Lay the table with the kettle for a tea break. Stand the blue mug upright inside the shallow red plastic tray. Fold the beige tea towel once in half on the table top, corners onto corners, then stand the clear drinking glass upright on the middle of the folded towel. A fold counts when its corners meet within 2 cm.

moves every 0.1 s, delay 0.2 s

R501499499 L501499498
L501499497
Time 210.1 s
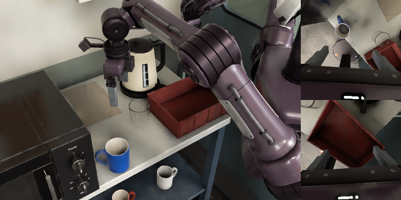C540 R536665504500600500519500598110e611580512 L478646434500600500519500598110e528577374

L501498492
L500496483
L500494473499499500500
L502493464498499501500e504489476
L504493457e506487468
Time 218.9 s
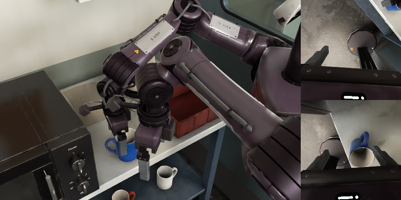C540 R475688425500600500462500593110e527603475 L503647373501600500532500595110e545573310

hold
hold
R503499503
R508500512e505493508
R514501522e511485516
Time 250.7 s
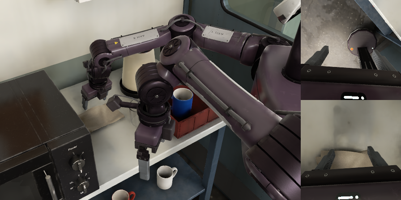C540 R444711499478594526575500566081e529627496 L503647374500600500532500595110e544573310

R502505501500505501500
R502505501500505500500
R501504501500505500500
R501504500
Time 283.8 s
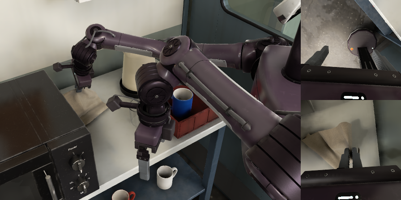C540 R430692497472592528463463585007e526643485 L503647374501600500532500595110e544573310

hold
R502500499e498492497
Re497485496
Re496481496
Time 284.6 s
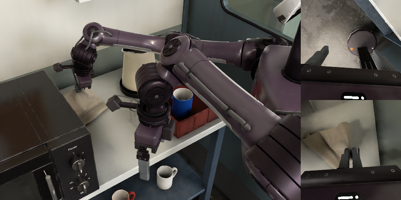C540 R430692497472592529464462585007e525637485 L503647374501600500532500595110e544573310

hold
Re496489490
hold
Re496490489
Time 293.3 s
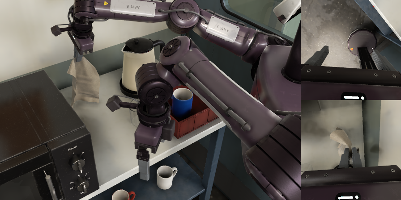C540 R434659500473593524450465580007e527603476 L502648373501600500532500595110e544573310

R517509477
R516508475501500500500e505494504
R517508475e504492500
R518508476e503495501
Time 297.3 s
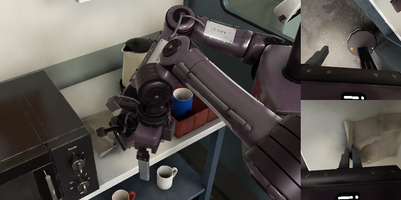C540 R471713442473592526451463579007e525612477 L503647373501600500532500595110e544573310

hold
hold
hold
R502499500499500500503
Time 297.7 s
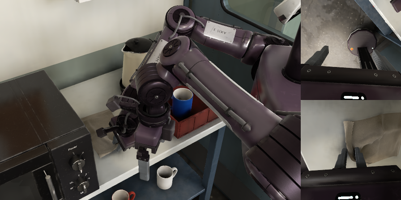C540 R471713442473592527451463579024e524612477 L503647373501600500532500595110e544573310

R503499497497500499500
R504500496496500497503
R505501496495500497500
R505500496495500497503
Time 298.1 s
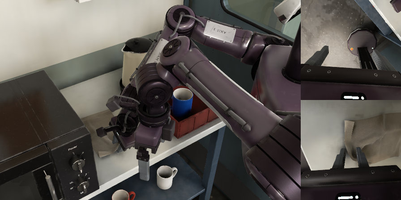C540 R472713441474594524450466580030e525612478 L503647373501600500532500595110e544573310

R505500495495500497500e501500503
R505500494495500497503
R506499493495500497500
R507499491494500497503
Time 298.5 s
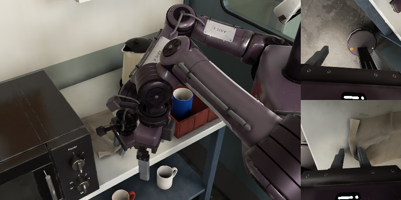C540 R474714439479596517449474582036e525612481 L503648374501600500532500595110e544573310

R509498489494500497500
R508492493495499497503
R503483501496499497500
R497477510496500497500
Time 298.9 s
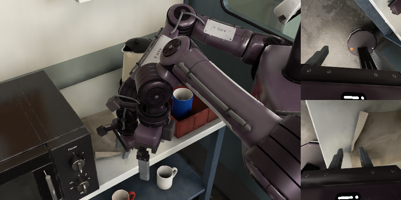C540 R477712434484598508447485583042e526612484 L503647373501600500532500595110e544573310

R494476515496500497500
R492479520496500498503
R490484524497500498500e508492511
R488490526497500498500
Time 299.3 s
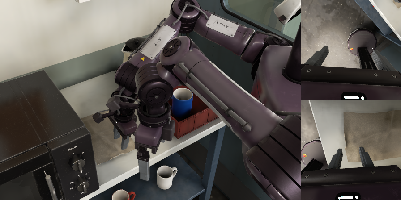C540 R474704439488599503446491584045e529609488 L503647373501600500532500595110e544573310

R486495528498500498500
R487498527498500499500
R490499522498500499500
R494499515
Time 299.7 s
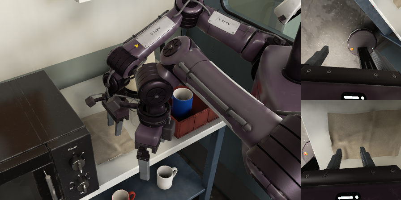C540 R468700451491600499446496584045e532607493 L503647374501600500532500595110e544573310

R498500506
hold
hold
hold
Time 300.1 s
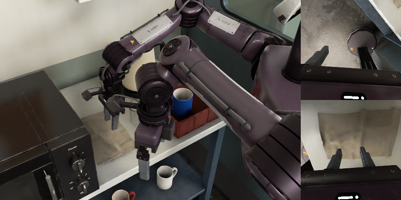C540 R466700456491600497446498584045e533608495 L503647374501600500532500595110e544573310

hold
R494501509500500500496
R485503519499501500490
R479506527499502500500
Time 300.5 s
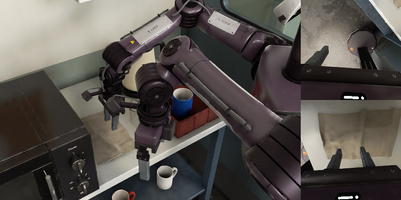C540 R465700456491600497446498584045e533608495 L503647374501600500532500595110e544573310

R476507532499502500485
R475508533499502499500
R476508531500502500500
R479510527
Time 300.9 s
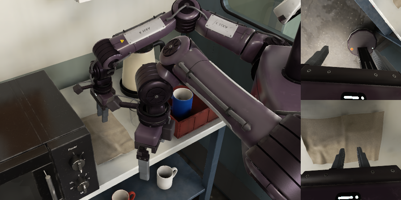C540 R455703469492600496448500586030e531612493 L502647374501600500532500595110e544573310

R483514523500501500500
R488515518
R492512513
R497506507
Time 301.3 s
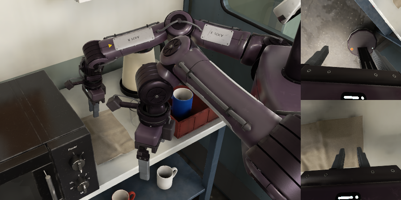C540 R445710481493600495450500587030e525621483 L503647374500600500532500595110e544573310

hold
hold
hold
R502500500
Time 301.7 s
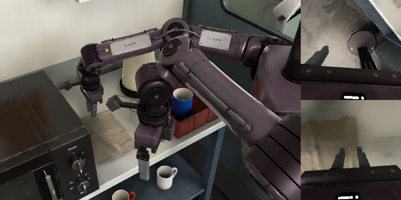C540 R444712483493600496450500587030e524624481 L503647374501600500532500595110e544573310

R502501500
R503503501501500500500
R503504502501500499500
R503505501
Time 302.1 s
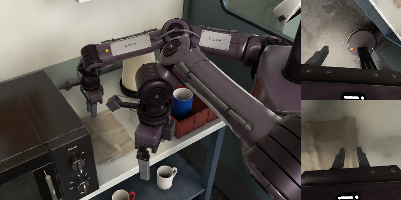C540 R444712483493600496450500587030e524624481 L503647374501600500532500595110e544573310

R502505500
R503505500
R503504500
R503504501
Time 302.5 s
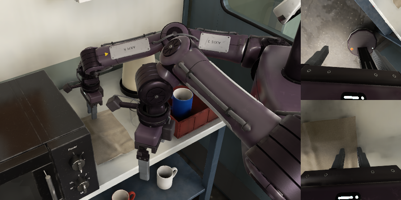C540 R443715484494600497450500587030e523626479 L503647374501600500532500595110e544573310

R503504500
R503504500
R503504500
R503504500
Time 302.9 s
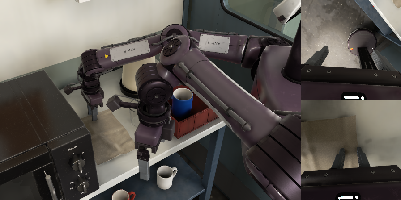C540 R444717484494600497450500587030e523628479 L503647374501600500532500595110e544573310

R502499500
R503499500
hold
R503499500
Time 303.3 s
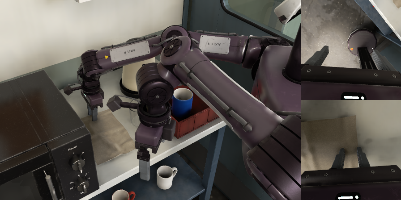C540 R443717484494600497450500587030e523628478 L503647374500600500532500595110e544573310

hold
hold
hold
R503501500
R503502500500500500490
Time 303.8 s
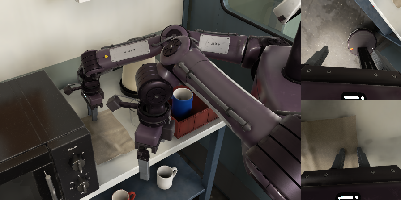C540 R443717484494600497450500587030e523628479 L503647374501600500532500595110e544573310

R503502500500500500490
R503502500500500500490
hold
hold
hold
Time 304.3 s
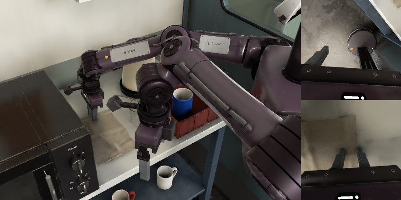C540 R443717484493600497450500587029e523628479 L503647373500600500532500595110e544573310

R503502500500500500490
R503502500500500500490
R503502500500500500490
hold
R503502500500500500503
hold
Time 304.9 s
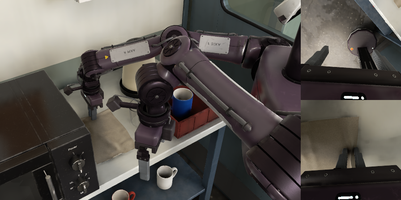C540 R443717484494600497450499587011e523628478 L503647374501600500532500595110e544573310

R503502500500500500493
R503502500500500500493
R503502500500500500493
hold
hold
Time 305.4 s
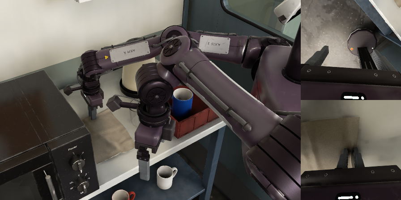C540 R443717484494600497450499587013e523628478 L503647374500600500532500595110e544573310

R503502500500500500495
hold
hold
hold
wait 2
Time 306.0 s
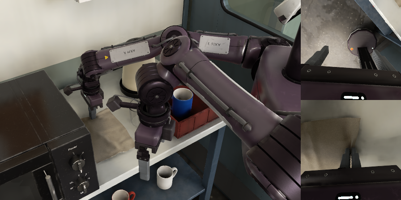C540 R443717484494600497450499587002e523628478 L503647373500600500532500595110e544573310

hold
R505496497501500501500
R506489494502500502500
R507482492502500502500e504488511
R509478489503500502500e505488511
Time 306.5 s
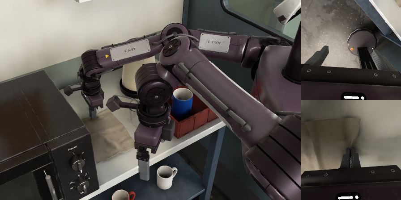C540 R444716483493600498450498587002e523627480 L502648374501600500532500595110e544573310

R510478487504500502500
R511480487504500502500
R510481486503500502500
R510484485503500502500e502487501
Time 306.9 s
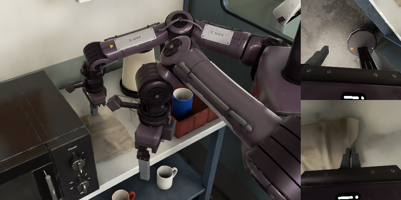C540 R447707478489599503450492586002e526620487 L503647374500600500532500595110e545573310

R511486484503500502500e502487500
R512487483503500502500e502488499
R513488482504500502500
R512489482504500502500
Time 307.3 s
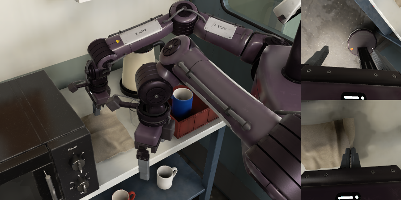C540 R451700471486599508451486586002e529613490 L503647374501600500532500595110e544573310

R513494481503500502500
R513498481503500502500
R512503481503500502500
R512507481503500502500
